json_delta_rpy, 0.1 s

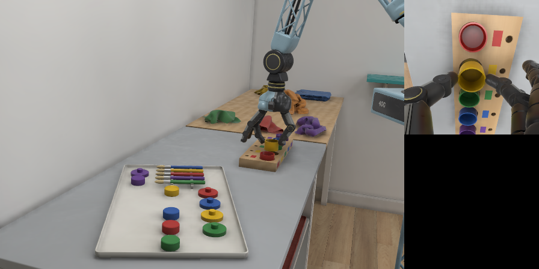R 419 -327 87, 1 1 -100, 86 -51 0, 46, tips 0 -35 176, 30 95 176, 0 34 178, -30 95 176. Base. Camera 963 1181 510, -18 -95 -25, -98 18 4

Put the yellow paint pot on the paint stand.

{"arm": {"position": {"x": -0.3, "y": -0.4, "z": -0.5}, "grip": 0.21}}
